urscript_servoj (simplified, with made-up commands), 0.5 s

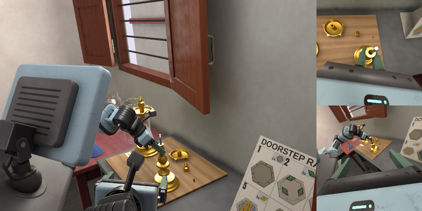R joints 102 36 -24 130 -83 68 18, 405 -57 361, 20 94 -28, 96 -24 -11, 110. L joints 129 84 -78 128 -107 78 49, 505 399 174, 61 4 -79, 7 -100 0, 18. Torso joints 297. Base. Camera 420 -587 718, 9 94 -34, 99 -12 -9
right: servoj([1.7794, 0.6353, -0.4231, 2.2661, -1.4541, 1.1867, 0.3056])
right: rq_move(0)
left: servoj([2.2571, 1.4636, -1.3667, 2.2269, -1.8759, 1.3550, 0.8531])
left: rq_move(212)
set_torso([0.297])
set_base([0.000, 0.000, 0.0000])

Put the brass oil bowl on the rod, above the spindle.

left: servoj([2.2606, 1.4670, -1.3611, 2.2300, -1.8678, 1.3622, 0.8508])
left: rq_move(161)
set_base([0.000, 0.000, -0.0001])
